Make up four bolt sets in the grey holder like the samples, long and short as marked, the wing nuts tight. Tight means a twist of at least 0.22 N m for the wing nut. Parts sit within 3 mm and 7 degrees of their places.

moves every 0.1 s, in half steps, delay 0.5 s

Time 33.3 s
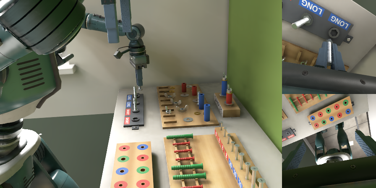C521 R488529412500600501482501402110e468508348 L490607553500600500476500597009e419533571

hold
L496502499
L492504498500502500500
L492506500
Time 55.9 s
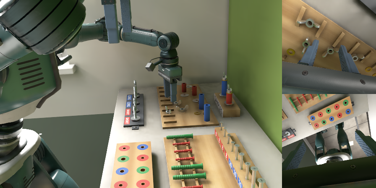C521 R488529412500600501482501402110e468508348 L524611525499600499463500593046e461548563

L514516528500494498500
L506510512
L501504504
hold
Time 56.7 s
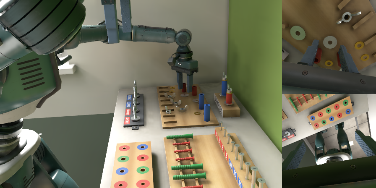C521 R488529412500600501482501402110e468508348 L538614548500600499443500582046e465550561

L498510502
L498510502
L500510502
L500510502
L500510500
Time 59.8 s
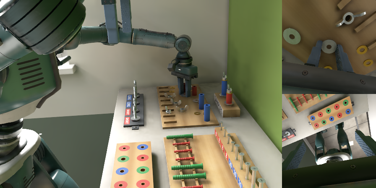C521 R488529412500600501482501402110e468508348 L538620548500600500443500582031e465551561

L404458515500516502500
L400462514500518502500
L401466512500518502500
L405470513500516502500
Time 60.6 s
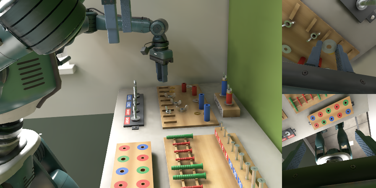C521 R488529412500600501482501402110e468508348 L510601552500600500458500591031e435535571

hold
L498502502
hold
hold
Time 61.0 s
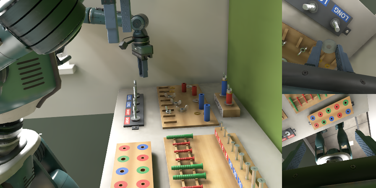C521 R488529412500600501482501402110e468509348 L494596555501600500465500594031e420528571

L500500500
L496502499
L493502496
L491502496
L491502496
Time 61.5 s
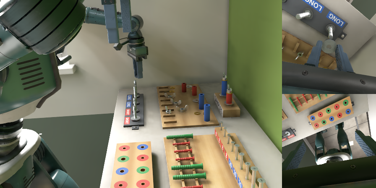C521 R488529412500600501482501402110e468508348 L491598555500600500466500594031e419528571

L490504498
L490504498
L491506496
L493508496
L496510499
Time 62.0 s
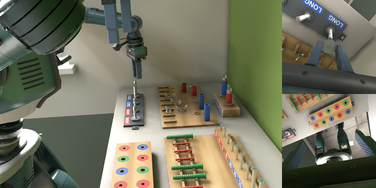C521 R488529412500600501482501402110e468508348 L490598554500600500466500594031e418527571

L498510500
L500510500
L500510500
hold
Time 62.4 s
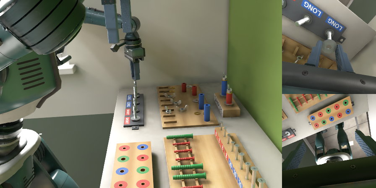C521 R488529412500600501482501402110e468508348 L488599553500600500466500594031e416527570

hold
hold
L500512500
L500528500
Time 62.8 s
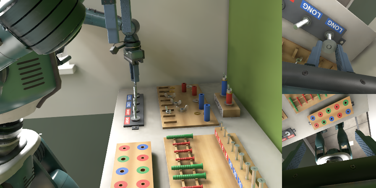C521 R488529412500600501482501402110e468508348 L487601553500600500466500594031e417527570

L500542500
L500548500
L500548500
L500546498
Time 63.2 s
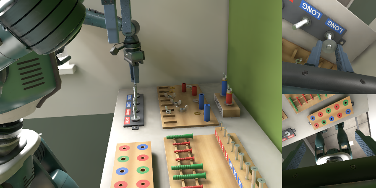C521 R488529412500600501482501402110e468508348 L487602553500600500466500594031e417527570

L500534498
L500522500
L500510500
hold
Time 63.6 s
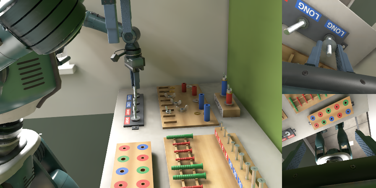C521 R488529412500600501482501402110e468508348 L487611554500600500466500594031e420528571

L500500500
hold
L500500500500500500515
hold
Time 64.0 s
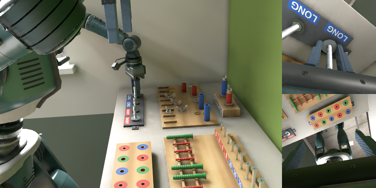C521 R488529412500600501482501402110e468508348 L487618553500600500466500594031e423529571

hold
hold
L502498500
L502486500
L507474497
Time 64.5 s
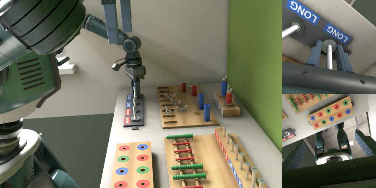C521 R488529412500600501482501402110e468508348 L487618553500600500466500594039e423529571

L525472491500506500500
L549478482500514500500
L574486474500528500500
L591492467502542500500
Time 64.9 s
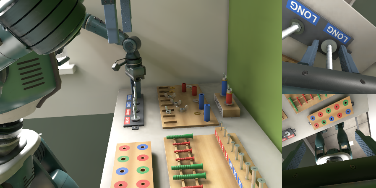C521 R488529412500600501482501402110e468508348 L487618553500600500466500594046e422528571

L598494465502556500500
L601496463500562500500
L603496464500566500500
L605496462500568498500
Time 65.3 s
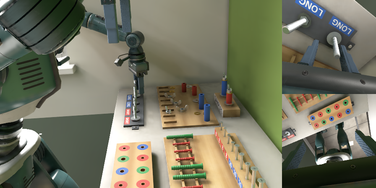C521 R488529412500600501482501402110e468508348 L495612551500600500473500596046e429532572

L603498462500566498500e593534460
L601500463500564498500
L591502467500552498500
L578508473500540500500
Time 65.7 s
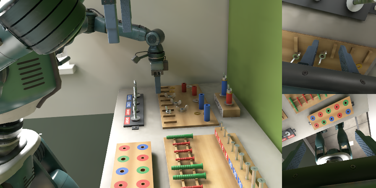C521 R488529412501600501482501402110e468508348 L516611543499600500514500599046e450543568

L553512481500526500500
L531516491500514498500
L513510497502506498500
hold
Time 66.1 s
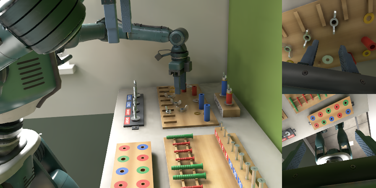C521 R488529412501600501482501402110e468508348 L537611535500600500558500581046e469550559

L500500500
hold
hold
hold
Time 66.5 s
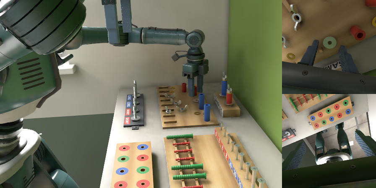C521 R488529412500600501482501402110e468508348 L547614532500600500571500571046e476552553

L500502500
L500506500
L500510500
L500512500
L500512502
L500512502
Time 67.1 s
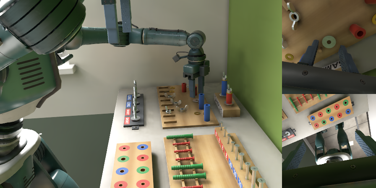C521 R488529412500600501482501402110e468508348 L547614532500600500571500570046e476552553

L500510500
L500510498
L500510500
L500512500
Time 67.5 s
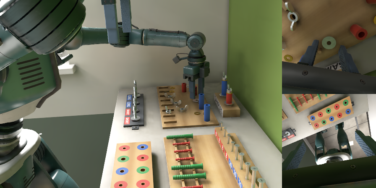C521 R488529412500600501482501402110e468508348 L547616532500600500571500570046e476553553

L500512500
L500510500
L500508500
L500500500
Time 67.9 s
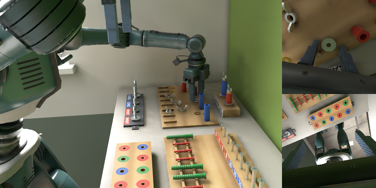C521 R488529412500600501482501402110e468508348 L547618532500600500571500570046e476554552

hold
hold
hold
hold
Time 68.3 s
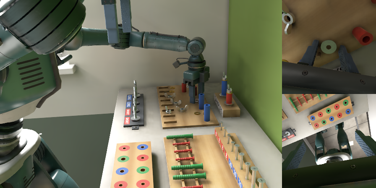C521 R488529412500600501482501402110e468508348 L547620532500600500571500570046e476554552

hold
L500500500500500500460
L500500500498500500460
L500500500498500500460
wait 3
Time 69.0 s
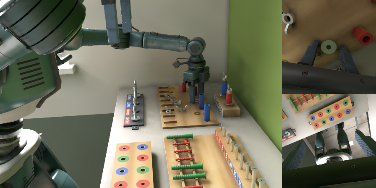C521 R488529412500600501482501402110e468508348 L547620532500600500571500570045e476554552

L496488499
L485474501
L465466502500496500500
L442464501500492500500
L424464501500486500500
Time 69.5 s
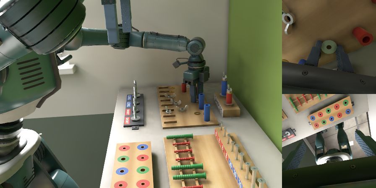C521 R488529412500600501482501402110e468508348 L547620532500600500571500570033e476554552

L413462503500480500500
L407464504500476502500
L405466503500476502500
L405466503500476502500
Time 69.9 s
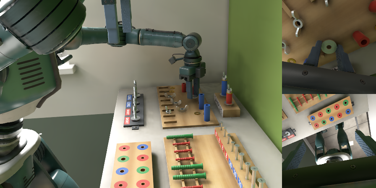C521 R488529412500600501482501402110e468508348 L540614532500600500569500572033e470551558

L405464503500474502500
L405466503500474502500
L407470502500478502500
L420478502500482502500
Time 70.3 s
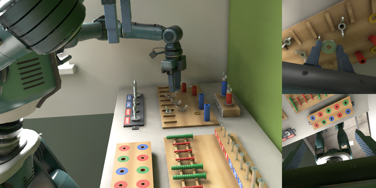C521 R488529412500600501482501402110e468508348 L521606532501600500557499582033e454545567

L434486501500486502500e439480505
L454498502e459488501
L475508501500496500500
hold
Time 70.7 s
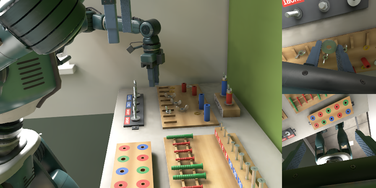C521 R488529412500600501482501402110e468508348 L502599533500600500541500591033e437536571

L498504500
hold
hold
hold
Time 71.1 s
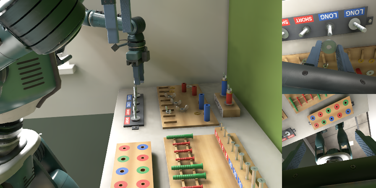C521 R488529412500600501482501402110e468508348 L491598533500600500535500594033e428532572

L496500501
L493502503
L491502504
L489502504
L489502504
L491504502
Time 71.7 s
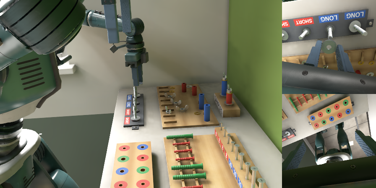C521 R488529412500600501482501402110e468508348 L491598533500600500535500594033e427532572

L491506502
L493508503
L496508501
L498510502
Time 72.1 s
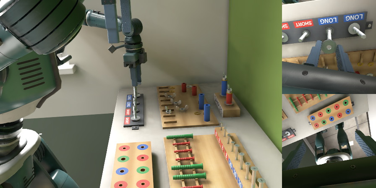C521 R488529412500600501482501402110e468508348 L489599534500600500535500594033e425531572

L500510500
L500510500
hold
hold
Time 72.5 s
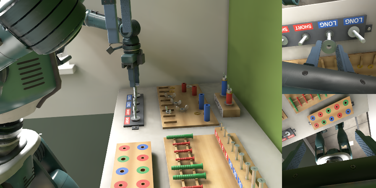C521 R488529412500600501482501402110e468508348 L487600534500600500535500594033e424530571

hold
L500514500
L502528500
L500540500
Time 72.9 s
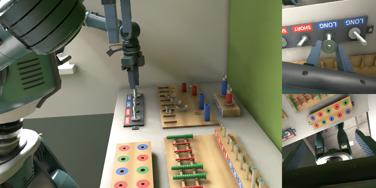C521 R488529412500600501482501402110e468508348 L487602534500600500535500594032e424530571

L500548500
L500550500
L500546498
L500534500
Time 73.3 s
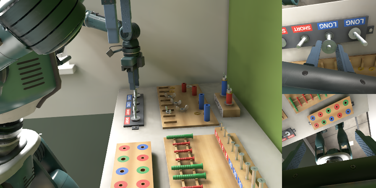C521 R488529412500600501482501402110e468508348 L487604534500600500535500594032e425530571

L500522500
L500512500
hold
hold
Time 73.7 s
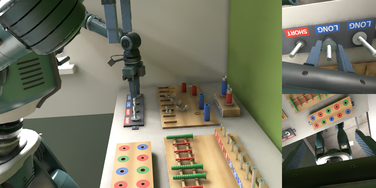C521 R488529412500600501482501402110e468508348 L487614535500600500535500594032e429531572

hold
L500500500498500500513
hold
hold
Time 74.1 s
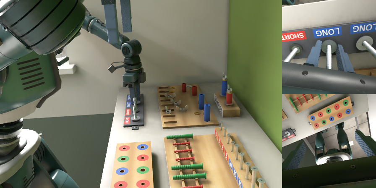C521 R488529412500600501482501402110e468508348 L487618534500600501535500594033e430532572

L500500500
L502492500
L504478501
L515472505500496500500
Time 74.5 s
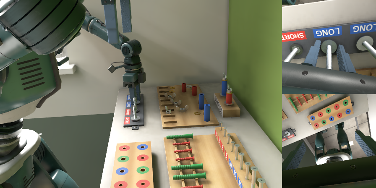C521 R488529412500600501482501402110e468508348 L487618534500600500535500594046e429532572

L537474510500490500500
L562480518500474500500
L582486527500454500500
L595488534500438500500
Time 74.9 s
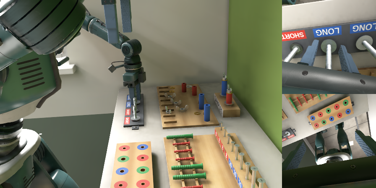C521 R488529412500600501482501402110e468508348 L487616535500600500535500594046e429532572

L600490539500426500500
L597490544500418500500
L593492552500414500500
L587492561502414500500
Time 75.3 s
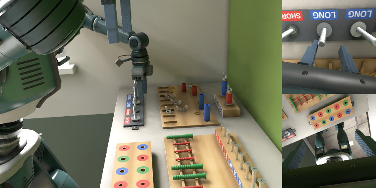C521 R488529412500600501482501402110e468508348 L499612538500600500516500599046e435535571

L583492568502412500500e560518479
L578494573500414498500
L575496578500418498500
L567506577502428500500
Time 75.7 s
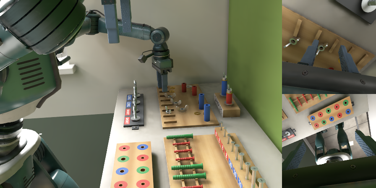C521 R488529412500600501482501402110e468508348 L520610548500600499459500591046e449542569

L558514571502444498500
L539522552502460498500
L522526532502476498500
L509522514502488498500
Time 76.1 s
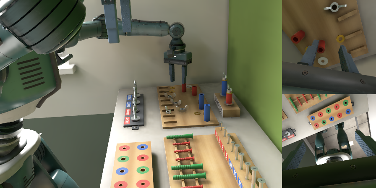C521 R488529412501600501482501402110e468508348 L536608563500600499413500550046e462546563

L503512507
hold
hold
hold
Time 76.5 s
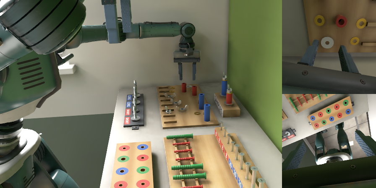C521 R488529412500600501482501402110e468508348 L545612574500600499402500520046e473550556

L500502500
L500506500
L500510500
L500510500
L500510498
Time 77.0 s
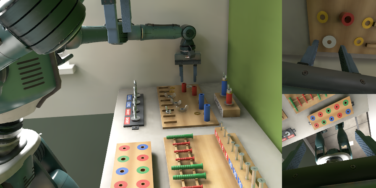C521 R488529412500600501482501402110e468508348 L545614574500600500402500518046e473550556

L500510498
L500510500
L500512500
L500512500
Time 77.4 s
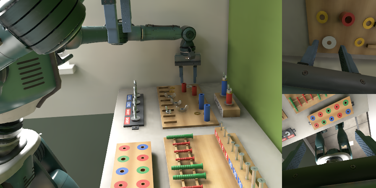C521 R488529412500600501482501402110e468508348 L545616575500600500402500518046e473551555

L500510500
L500510500
L500510500
L500508500
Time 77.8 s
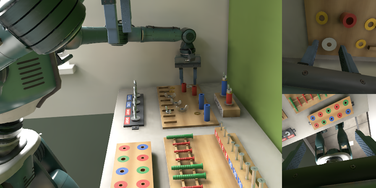C521 R488529412500600501482501402110e468508348 L545618574500600500402500518046e473552555

L500500500
hold
hold
hold
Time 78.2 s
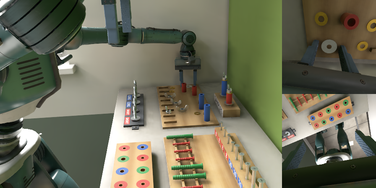C521 R488529412500600501482501402110e468508348 L545620574500600500402500518046e474553555

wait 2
L500500500500500500460
L500500500500500500460
L500500500500500500460
hold
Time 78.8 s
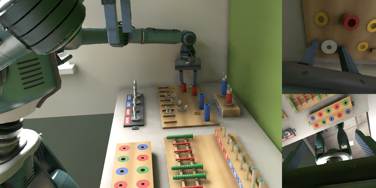C521 R488529412500600501482501402110e468508348 L545620574500600500402500518046e474553555

hold
hold
L500486500500502500500
L497468497500506500500
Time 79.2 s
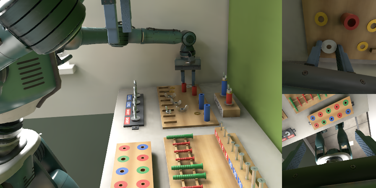C521 R488529412500600501482501402110e468508348 L545620574500600500402500518031e474553555

L487450487500512500500
L475444474500516500500
L460450460500522500500
L447460445500530502500
L435472434500536502500
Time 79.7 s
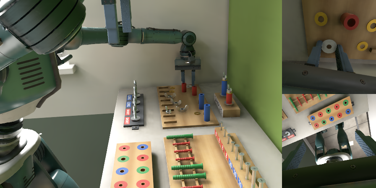C521 R488529412500600501482501402110e468508348 L545618574500600500402500519030e473552556

L429482426498538502500
L427488424498540502500
L427490424500542502500
L427492424500544500500
